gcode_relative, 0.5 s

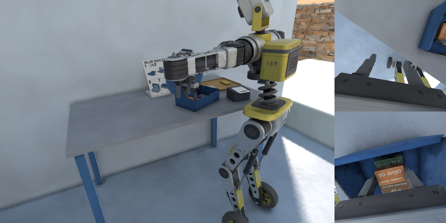R 438 67 48, -1 -1 -100, 100 0 -1, 64. L 303 277 183, 17 0 -99, 0 -100 0, 70. Base. Camera -431 1036 575, 69 -59 -42, -68 -73 -8

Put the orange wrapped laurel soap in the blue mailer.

T1 G91 G1 X0.1 Y0.2 Z-6.5 A0.1 B-0.1 C0.0 S79.0
